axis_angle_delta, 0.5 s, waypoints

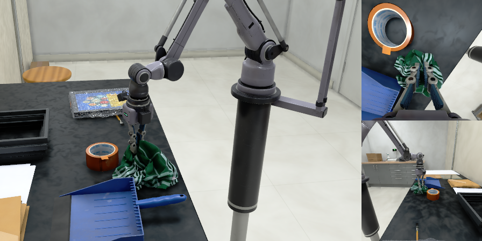R 412 -197 797, -4 -8 -100, -93 36 1, 6. Camera 1316 509 1431, -77 -47 -43, -54 84 4

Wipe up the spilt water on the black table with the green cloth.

position: 4.1 3.8 -3.5; rotation: 0.92 -0.38 0.01 4.9; gripper: 0.4
